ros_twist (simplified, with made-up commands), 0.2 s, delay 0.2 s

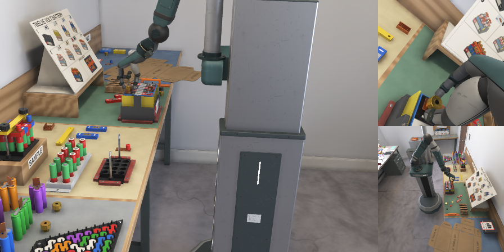R 144 477 954, 1 0 -100, 19 98 0, 14, tips 16 26 124, 16 65 126, 6 45 70. Base. Camera -1415 192 1431, 93 3 -37, 5 -100 4

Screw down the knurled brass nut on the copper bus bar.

twist: {linear: {x: 0.000, y: 0.000, z: 0.000}, angular: {x: 0.00, y: 0.00, z: 0.00}}
gripper: {position: 0.001}
thumb: {thumb_x: 0.001, thumb_y: 0.024, thumb_z: -0.004}
index: {index_x: 0.001, index_y: -0.025, index_z: -0.004}
middle: {middle_x: 0.000, middle_y: 0.000, middle_z: 0.000}
cmd_vel: {linear: {x: 0.000, y: 0.000}, angular: {z: 0.00}}
